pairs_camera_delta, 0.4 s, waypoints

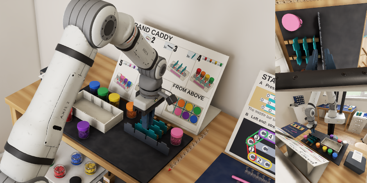R 33 104 1323, -5 81 58, -62 43 -66, 16. Camera 954, 5 -81 -58

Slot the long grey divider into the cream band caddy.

position x=-5 y=+41 z=+28 rotation rx=-0.3 ry=-0.2 rz=+0.3
